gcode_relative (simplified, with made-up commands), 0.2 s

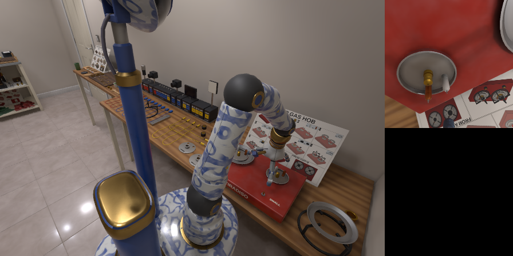R 463 17 112, 13 10 -99, 78 61 16, 142, tips 0 -102 132, 88 50 135, -87 50 135. Base. Camera -190 -265 731, 50 66 -56, 80 -59 1

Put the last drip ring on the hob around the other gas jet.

G91 G1 X-1.9 Y-56.4 Z2.5 A-0.3 B0.0 C0.4 S142.1
